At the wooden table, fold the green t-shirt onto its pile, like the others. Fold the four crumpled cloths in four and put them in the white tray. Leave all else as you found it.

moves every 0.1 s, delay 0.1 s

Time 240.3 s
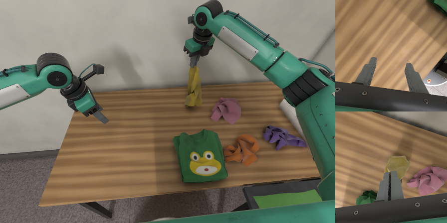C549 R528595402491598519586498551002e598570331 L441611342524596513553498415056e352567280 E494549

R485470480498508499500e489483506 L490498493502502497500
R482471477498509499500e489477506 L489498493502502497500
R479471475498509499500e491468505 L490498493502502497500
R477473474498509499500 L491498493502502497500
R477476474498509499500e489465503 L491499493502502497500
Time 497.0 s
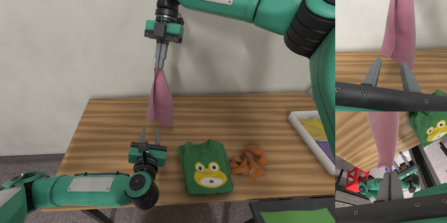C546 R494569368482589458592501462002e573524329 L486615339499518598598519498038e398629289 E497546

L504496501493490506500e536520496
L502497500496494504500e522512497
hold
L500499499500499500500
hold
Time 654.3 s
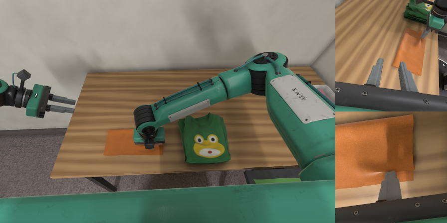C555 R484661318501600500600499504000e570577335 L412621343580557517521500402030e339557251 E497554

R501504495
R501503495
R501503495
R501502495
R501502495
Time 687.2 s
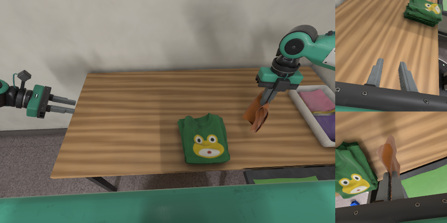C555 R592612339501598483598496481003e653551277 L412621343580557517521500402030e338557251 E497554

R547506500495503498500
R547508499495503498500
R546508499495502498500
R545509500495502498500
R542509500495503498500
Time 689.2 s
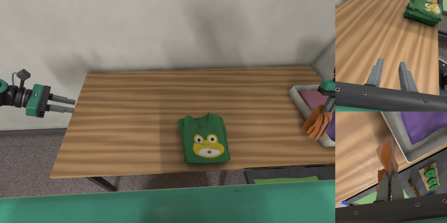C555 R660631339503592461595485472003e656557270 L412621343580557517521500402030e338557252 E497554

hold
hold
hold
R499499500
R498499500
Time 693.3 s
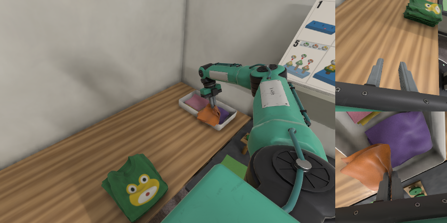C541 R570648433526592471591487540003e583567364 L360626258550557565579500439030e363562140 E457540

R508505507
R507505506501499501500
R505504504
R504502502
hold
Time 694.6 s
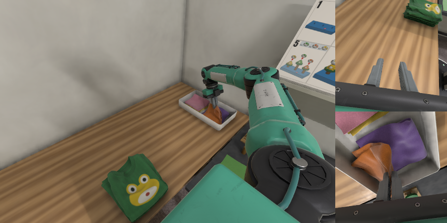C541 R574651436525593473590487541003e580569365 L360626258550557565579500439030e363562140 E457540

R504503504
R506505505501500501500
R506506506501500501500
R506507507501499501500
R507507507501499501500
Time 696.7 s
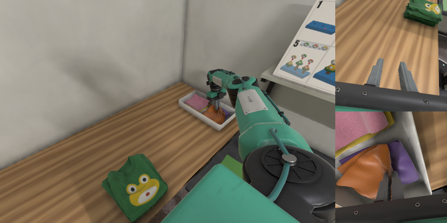C541 R581661445520596479589491545003e569579368 L360626258550557565579500439030e363562140 E457540

R502500500500500500510
R502500500500500500506
R501499499500500500503
R500498499
hold
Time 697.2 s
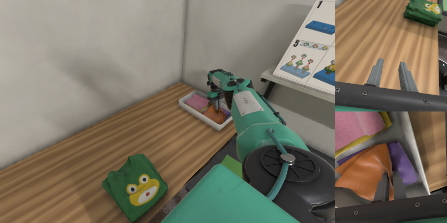C541 R582661446520596479589492545016e566581368 L360626258550557565579500439030e363562140 E457540

hold
R501499498500500500508
R501498498
R501498499
R501497500501499500500
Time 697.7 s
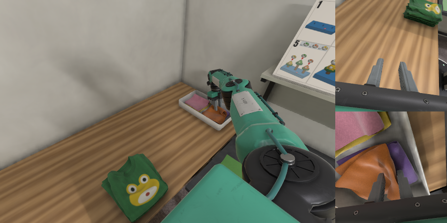C541 R582661446520596478589492545024e564582368 L360626258550557565579500439030e363562140 E457540

R501497500501499499500
R503495500
R504495501501499499500
R504495502501499499500
R504495501501499499500
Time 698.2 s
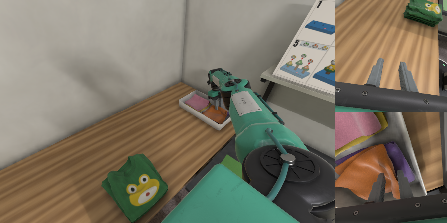C541 R584660447521596480588490546024e564582369 L360626258550557565579500439030e363562140 E457540

R502495501501499499500
R505493501
R503494501501499499500 L501499499
R503493501
R502492501501499499500
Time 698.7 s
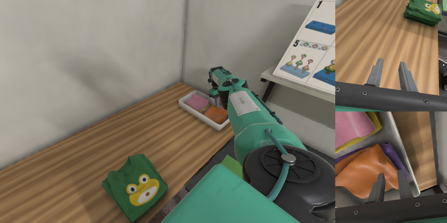C541 R585657449523596482587488547024e562581369 L360626258550557565579500439030e363562140 E457540

R501491500501500499500
R500488499501500498500
R498485500500500499503
R497485500
R495487500499500499500
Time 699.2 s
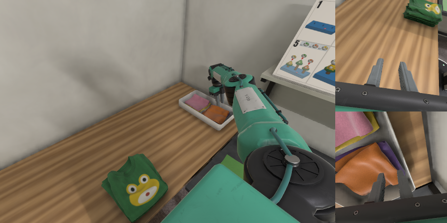C541 R585652450525595483587486548027e565577369 L360625258550557565579500439030e363562140 E457540

hold
hold
R501498498
R501498498
hold
hold
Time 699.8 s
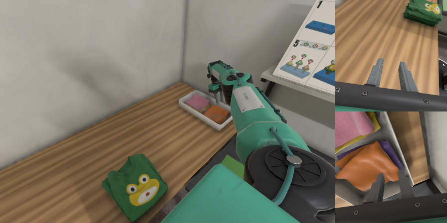C541 R584650450526595482587485548027e564576370 L360626258550557565579500439030e363562140 E457540

hold
hold
hold
R500498497
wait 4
R498498497500499500500
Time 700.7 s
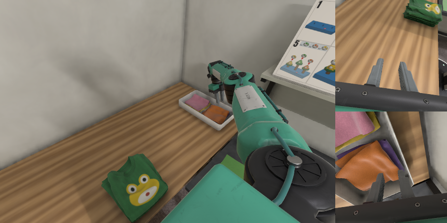C541 R584650450526595482587485548027e566576369 L360626258550557565579500439030e363562140 E457540

R495496496499498500503
R492492495499498500500e504489501
R489490495499498500500
R487488493499498500500
R484488492498498500504
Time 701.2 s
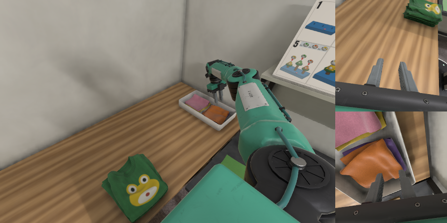C541 R580647449527594481585486551030e570571369 L360626258550557565579500439030e363562140 E457540

R484486492498498500500
R483487491499498500500
R485487490499498500500
R487488489498498500503
R488489488499498500500
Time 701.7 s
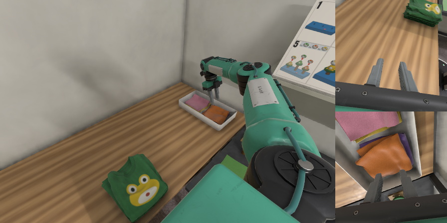C541 R572641445528594480583487554037e576565368 L360626258550557565579500439030e363562140 E457540

R488489486499498500500
R489489483499498500500
R489489483499498500500
R489489482500498500500
R489490482500498500503
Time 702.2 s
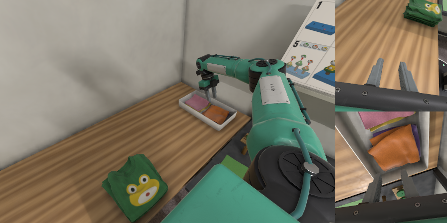C541 R566636438529593480581487558037e584562364 L360626258550557565579500439030e363562140 E457540

R491491483499498499500
R492492485499498499500
R495494489499498500500
R497496493499498500500
R498497496
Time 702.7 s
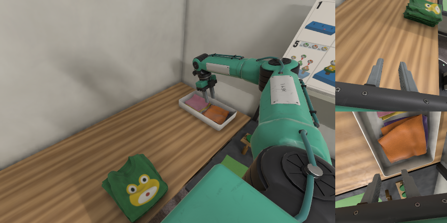C541 R562632431531593480578487561040e589560362 L360626258550557565579500439030e363562140 E457540

R499498498500499500500
hold
hold
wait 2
R501499499
R501500500
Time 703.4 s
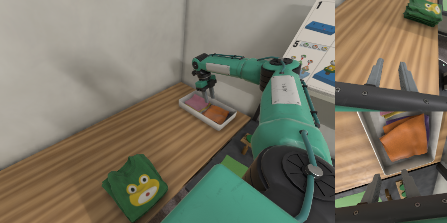C541 R561632430531593480577487562040e589560362 L360626258550557565579500439030e363562140 E457540

hold
hold
hold
R498498498501499501503
R494497496501499503507
R490495495501499504500e502495499 Le498500502
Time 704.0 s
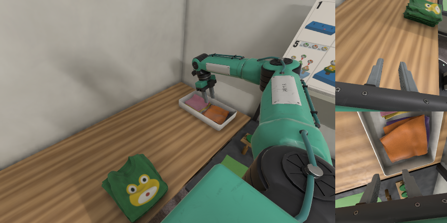C541 R560632430530594481577488563047e590560362 L360626258550557565579500439030e363562140 E457540

R485494493501498504503
R480493492502498503500
R477492490502498503503
R475491489501498504500
R474491488501498504504
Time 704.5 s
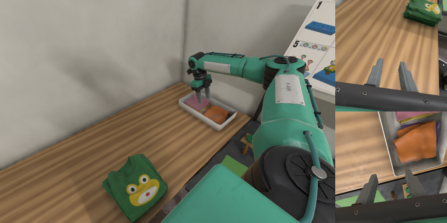C541 R550629426525596485576491565053e591559361 L360626258550557565579500439030e363562140 E457540

R472491487501498504500
R472491487501498504503
R474491486501499504500
R475490486502499504503
R475490485502498504500
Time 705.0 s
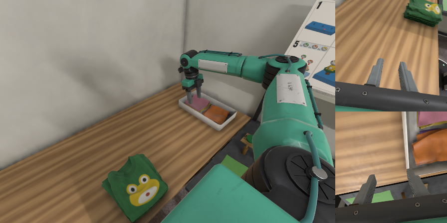C541 R535624420518598488574494567063e591558361 L360626258550557565579500439030e363562140 E457540

R475490484502498504503e496496502
R472489483502498504500e494494503
R470488481502498504503
R469487479502498504500
R469487478502498504500
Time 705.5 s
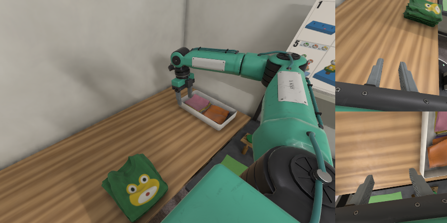C541 R520618411512599493572496570069e590556362 L360626258550557565579500439030e363562140 E457540

R469487478502499504500
R469488478502499504505
R471488480502498504500
R473489481502498504503e488493505
R477490484502498504500
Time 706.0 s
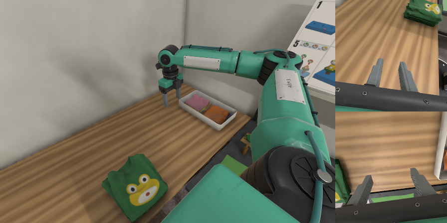C541 R504613401506600497570498572077e586554363 L360626258550557565579500439030e363562140 E457540

R482491486502498504503
R487494490501498504500
R492496493501498503500
R497498497501499502500
hold
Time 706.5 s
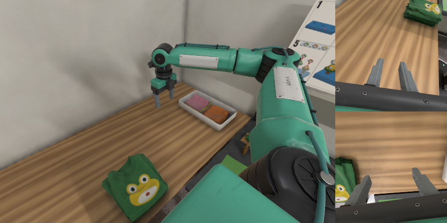C541 R498610396501600500568500574080e585553364 L360626258550557565579500439030e363562140 E457540

R501499499
hold
hold
hold
hold
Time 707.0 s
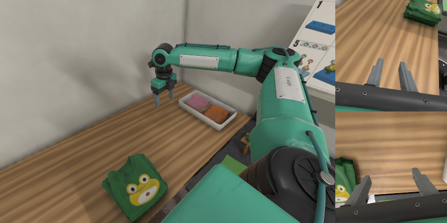C541 R498610396500600500568500574080e585553364 L360626258550557565579500439030e363562140 E457540

hold
hold
hold
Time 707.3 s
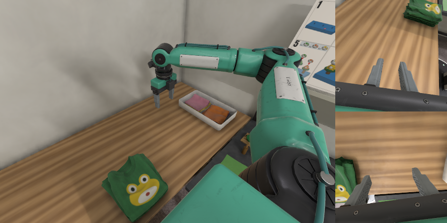C541 R498610396500600500568500574080e585553364 L360626258550557565579500439030e363562140 E457540

hold
hold
hold
hold
hold
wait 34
done
